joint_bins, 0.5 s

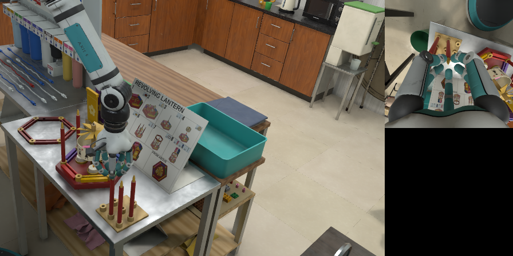R joints 58 45 102 0 33 -106, 341 -450 1001, 0 1 -100, 67 74 0, 24, tips 0 -20 147, 19 -6 147, 12 17 146, -12 16 147, -19 -6 147. Torso joints 883. Base. Camera -258 -1159 1715, 70 51 -50, 65 -75 14

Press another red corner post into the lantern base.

128 140 125 128 118 128 22 128 132 128 123 130 128 126 125 128 131 124 128 132 130 129 128 128 128 128
